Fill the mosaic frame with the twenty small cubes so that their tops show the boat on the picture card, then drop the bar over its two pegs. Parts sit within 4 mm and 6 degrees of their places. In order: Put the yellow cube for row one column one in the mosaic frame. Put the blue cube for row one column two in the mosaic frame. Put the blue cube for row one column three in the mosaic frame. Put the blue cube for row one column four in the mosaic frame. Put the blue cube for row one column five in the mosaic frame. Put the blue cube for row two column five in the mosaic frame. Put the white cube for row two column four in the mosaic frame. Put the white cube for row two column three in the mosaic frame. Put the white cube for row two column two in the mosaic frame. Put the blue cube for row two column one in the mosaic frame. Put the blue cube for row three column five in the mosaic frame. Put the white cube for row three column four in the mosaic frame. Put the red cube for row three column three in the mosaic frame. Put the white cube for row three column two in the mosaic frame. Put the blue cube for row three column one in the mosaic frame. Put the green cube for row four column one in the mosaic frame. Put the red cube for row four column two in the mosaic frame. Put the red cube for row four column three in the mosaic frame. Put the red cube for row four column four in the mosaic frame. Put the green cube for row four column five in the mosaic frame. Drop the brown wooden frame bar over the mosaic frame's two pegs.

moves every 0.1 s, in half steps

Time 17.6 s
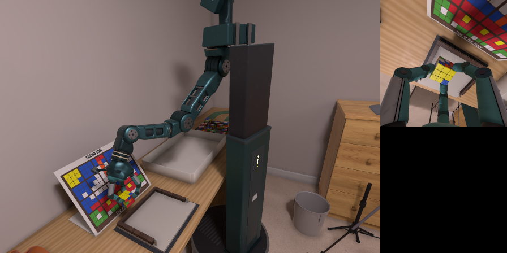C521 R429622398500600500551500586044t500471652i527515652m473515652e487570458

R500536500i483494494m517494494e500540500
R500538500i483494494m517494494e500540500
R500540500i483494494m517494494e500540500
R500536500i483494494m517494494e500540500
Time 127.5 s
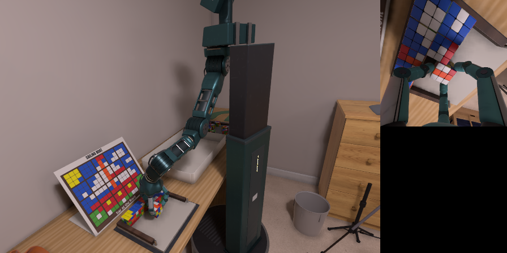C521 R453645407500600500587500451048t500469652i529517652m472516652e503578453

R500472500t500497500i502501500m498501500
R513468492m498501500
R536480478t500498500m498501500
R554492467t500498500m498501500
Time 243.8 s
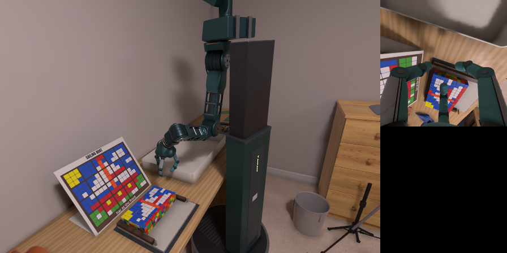C521 R461630453484599502569513429056t500463653i531518653m469518652e522593487

R511502623502540494500
R513502624502540494500
R516500622500538494500
R522500622499538496500
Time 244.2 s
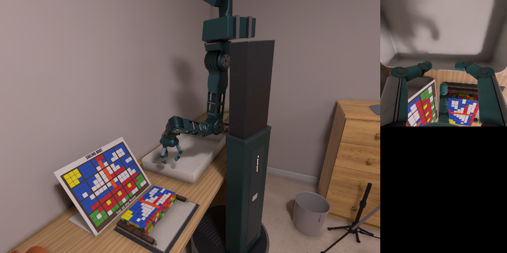C521 R464630480489599505546509412056t500463653i531518653m469518652e528595498

R527500622501540496500
R530500623502540494500
R534502620502540494500
R538502619501542496500
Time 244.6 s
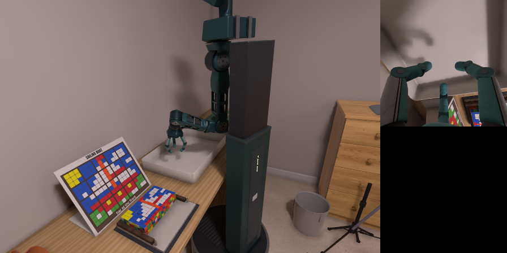C521 R472630506495600506518507402056t500463653i531518653m469518652e536595504

R541500616501542496500
R546500615500542494500
R550502614500544492500
R552502613502546492500
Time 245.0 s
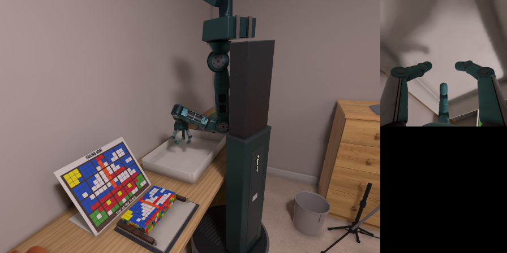C521 R483630531501600505486506401056t500463653i531518653m469518652e541595503

R555502612502546494500
R557500610500546494500
R562500610499546491500
R564500610498544493500
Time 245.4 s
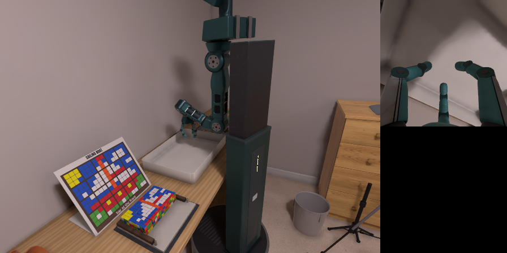C521 R496630554507600501453505412056t500463653i531518653m469518652e536595502

R566500609498544493500
R571500606498544493500
R574500603497544495500
R577502602497544497500
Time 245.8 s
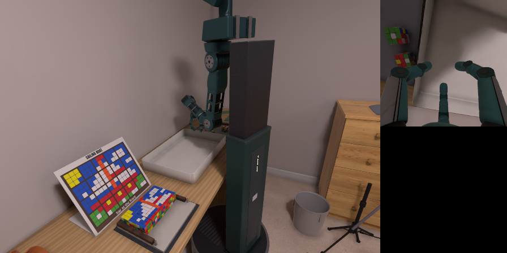C521 R512630576510599495427503432056t500463653i531518653m469518652e528595513

R579506601496542499500
R583512597496542499500
R585518590498540499500
R578524577497534501500
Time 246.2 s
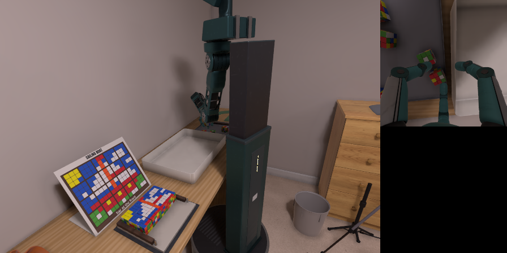C521 R530633595506599488410501457056t500463653i531518653m469518652e527591530

R565530560497526501500
R541534536500518500500
R520534517
R506520508503502499500
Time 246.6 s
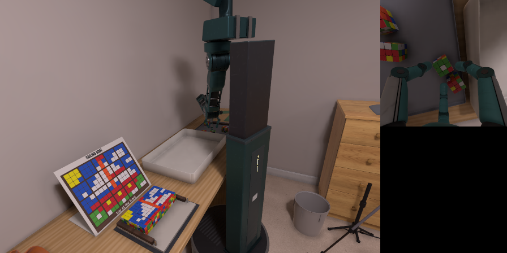C521 R538640602504599486406499467056t500463653i531518653m469518652e529587539

hold
R500500500
hold
hold
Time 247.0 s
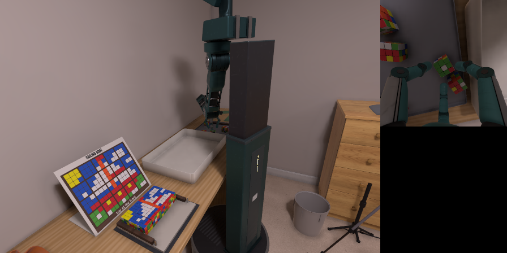C521 R538641602505599487406500467056t500463653i531518653m469518652e529587539

hold
R500520500
R501538498
R501540498
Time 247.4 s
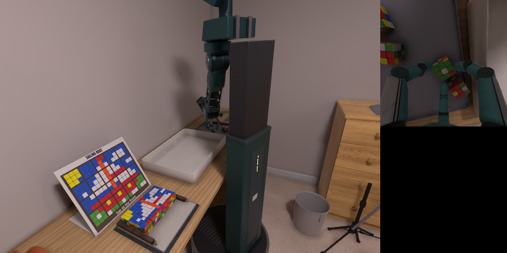C521 R538646602505599487406500467056t500463653i531518653m469518652e529587539

R500530500500502500500t500504499i497499500m502499500
R500518500t500506499i496497500m504498500
R500508500t500506500
R500504500t500504500i496498500m504498500
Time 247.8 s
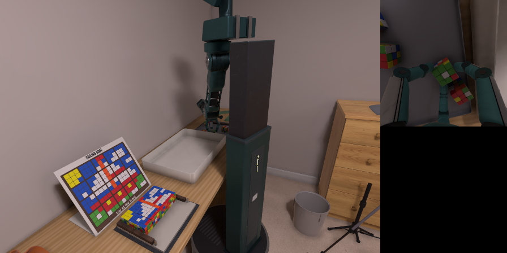C521 R538649602505599487405500468048t500468653i528516653m471517652e529587539

Rt500502499i497498499m503498499
Rt500506497i490494496m509495497
Rt500512495i484491493m515491494
R500496500t500513496m516491494
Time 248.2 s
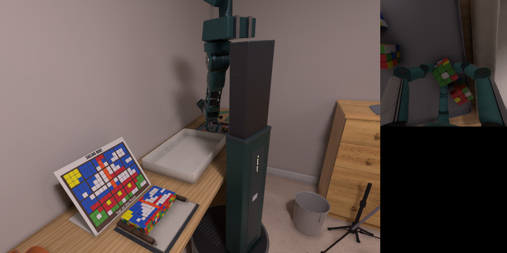C521 R538649602504599487405500468045t500470651i526515652m473516652e529587539

R500476500t500512496
R498454499
R489440494503498505500
R473432487505496512500
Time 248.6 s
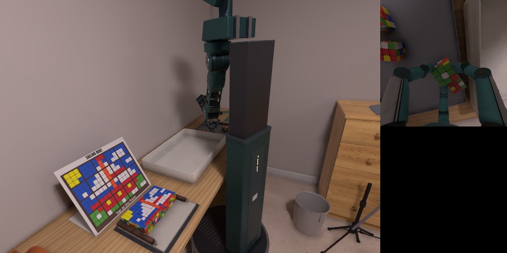C521 R536639601502599489406498467044t500470652i526515651m473516652e529588538

R444428472510494522500
R418430455514492534500
R402438446516494541500
R393448445516498543500
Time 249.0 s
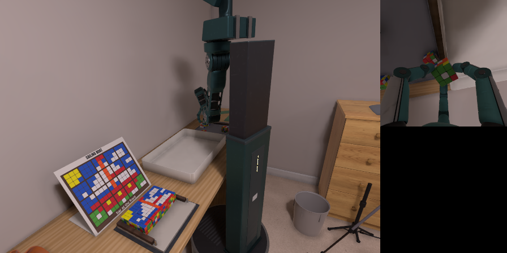C521 R520626594481598498409482462044t500470652i526515651m473516652e529591529

R388468448514504542500
R385486453510512543500
R384494457506520542500
R383496459501526538500
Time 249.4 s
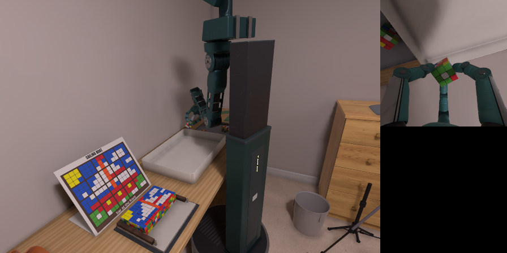C521 R491620582451586511416456468044t500470652i526515651m473516652e529594518

R384496455495530536500
R385496451491532535500
R389500446485532533500
R394500437479532533500
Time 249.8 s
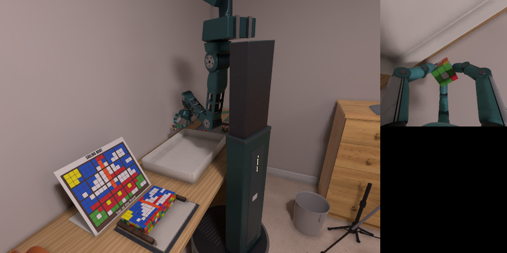C521 R467619571434573519425435491044t500470652i526515651m473516652e528594513

R399500426472532529500
R407500416469530526500
R418502407464528522500
R431504399461526517500i486492495m515490494
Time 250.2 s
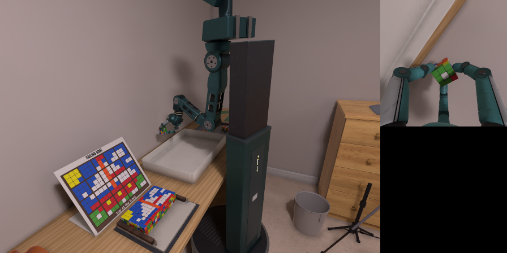C521 R447619553426565518439424524044t500470652i526515651m473516652e527595510

R444504390458524512500
R454504385456524505500
R468504381457526497500m515490494
R482506377457526491500m515490494
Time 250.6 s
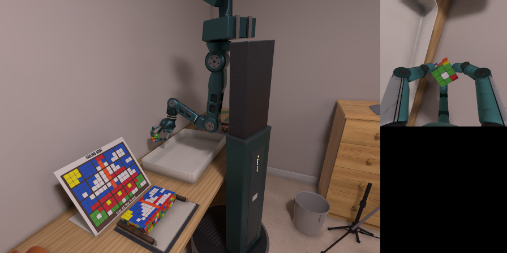C521 R439619527428569512448436556044t500470652i526515652m473516652e527595507

R497506375459526485500m515490494
R510506375462526480500m515490494
R522508377467526473500m515490494
R532510380473528466500m515490494
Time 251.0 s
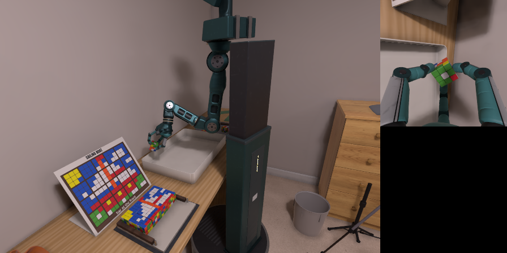C521 R442621500443582506453461580044t500470652i525515652m473516652e527595504

R539510382479528462500m515489494
R547510385484530459500m515489494
R551508386493530456500m515489494
R553508385499530456500m515489494
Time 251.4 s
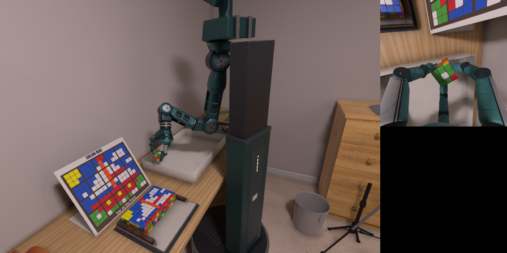C521 R453623475471595509464481591044t500470652i526515652m473516652e522594501

R549504383506528460500m515489494
R544500382509526465500m515489494
R530498377510524474500m515489494
R518498376509520484500m515489494
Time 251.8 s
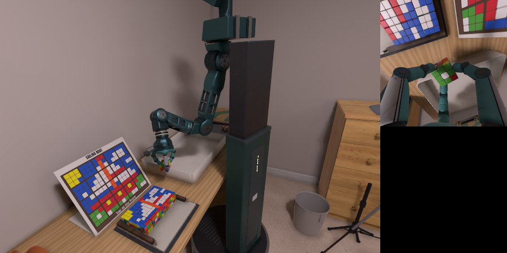C521 R462623450496598520477480595044t500470652i526515652m473516652e512591490

R509498373504518493500m514489494
R502500375499516502500m514489494
R497502375494512506500m514489494
R493502376489510509500m514489494
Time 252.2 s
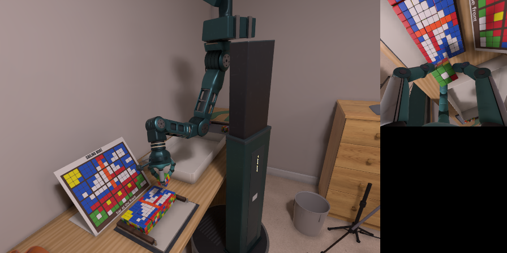C521 R462623422497598519487480597044t500470652i526515652m473516652e506585475

R493506376486510510500m514489494
R493510376484510512500m514489494
R495514377482510511500m514489494
R497520382482510511500m514489494
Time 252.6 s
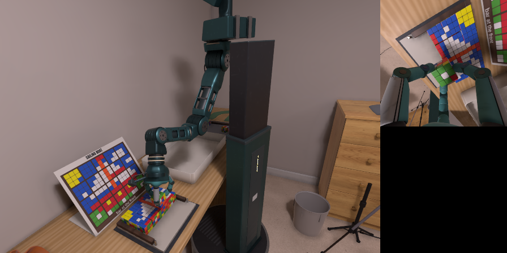C521 R461626395491599509496490599044t500470652i526515652m473516652e504578462

R501526398482508511500m514489494
R503530417483506507500m514488494
R502534448488504505500m514488494
R499532477m514488494
